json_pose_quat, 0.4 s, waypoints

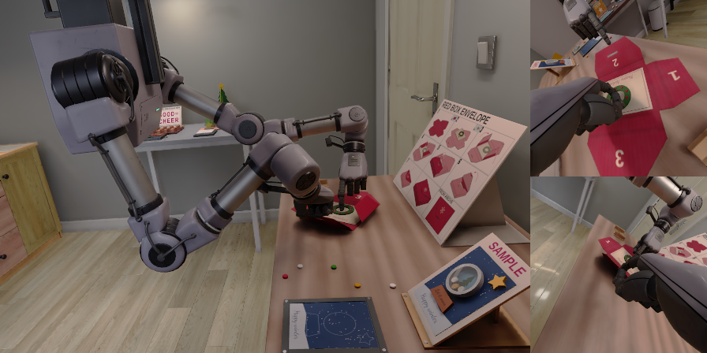R 434 -161 56, 3 7 -100, 44 89 8, 0, tips 33 78 95, 27 111 121, 5 40 64, -11 38 59, -27 36 55. L 589 66 17, 0 7 -100, 36 93 7, 0, tips 33 -78 94, 26 -106 122, 5 -40 64, -11 -37 59, -27 -36 55. Base. Camera 315 -911 456, 3 94 -33, 99 -7 -10
{"right": {"position": [0.434, -0.161, 0.056], "rotation": [0.004, 0.226, 0.973, 0.039], "gripper": 0.000, "thumb": [0.033, 0.078, 0.095], "index": [0.027, 0.111, 0.121], "middle": [0.005, 0.040, 0.064], "ring": [-0.011, 0.038, 0.059], "little": [-0.027, 0.036, 0.055]}, "left": {"position": [0.589, 0.066, 0.017], "rotation": [0.008, -0.181, -0.983, -0.035], "gripper": 0.000, "thumb": [0.033, -0.078, 0.094], "index": [0.026, -0.106, 0.122], "middle": [0.005, -0.040, 0.064], "ring": [-0.011, -0.037, 0.059], "little": [-0.027, -0.036, 0.055]}, "base": [0.000, 0.000, 0.000]}

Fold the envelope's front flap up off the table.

{"right": {"position": [0.433, -0.158, 0.056], "rotation": [0.002, 0.227, 0.973, 0.042]}, "left": {"position": [0.584, 0.069, 0.001], "rotation": [0.005, -0.180, -0.982, -0.063], "index": [0.025, -0.098, 0.125], "little": [-0.027, -0.037, 0.055]}}
